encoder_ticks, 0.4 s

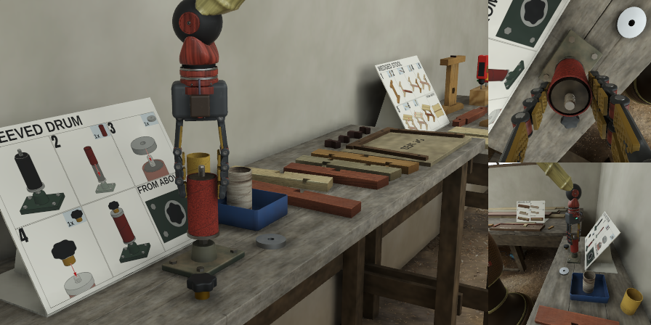R joints -25 37 28 71 0 44 -110, 644 291 147, 0 0 -100, -70 -71 0, 52. Torso joints 311. Camera -155 1088 475, 64 -73 -25, -75 -66 -1
1760,2469,2364,2859,2049,2544,796,52,311

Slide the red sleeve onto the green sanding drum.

1760,2473,2364,2857,2047,2542,798,74,311
